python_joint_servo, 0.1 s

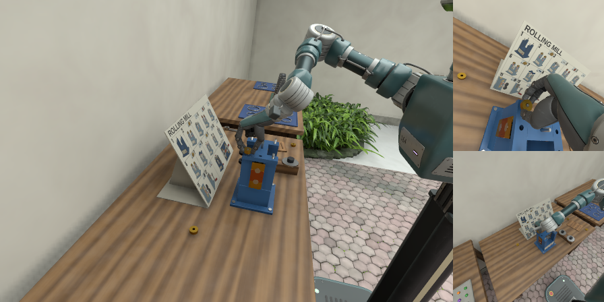R joints 110 25 -113 113 -116 79 -71, 527 -9 983, 1 0 -100, 96 -28 0, 17, tips 14 32 124, 24 62 125, 5 64 125, -10 40 59, -21 40 53. Torso joints 684. Base. Camera 473 690 1362, 15 -86 -49, -97 -22 8
arm.servo_j([1.916, 0.429, -1.976, 1.973, -2.028, 1.382, -1.235])
arm.gripper.move(0.017)
arm.move_thumb(0.014, 0.032, 0.124)
arm.move_index(0.024, 0.062, 0.125)
arm.move_middle(0.005, 0.064, 0.125)
arm.move_ring(-0.010, 0.040, 0.059)
arm.move_little(-0.021, 0.040, 0.053)
torso.move(0.684)
base.move(0.000, 0.000, 0.000)

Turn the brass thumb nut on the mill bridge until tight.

arm.servo_j([1.908, 0.272, -1.962, 1.811, -1.819, 1.635, -0.862])
arm.gripper.move(0.002)
arm.move_thumb(0.019, 0.064, 0.110)
arm.move_index(0.022, 0.048, 0.120)
arm.move_middle(0.005, 0.048, 0.118)
arm.move_ring(-0.010, 0.041, 0.058)
arm.move_little(-0.021, 0.040, 0.052)
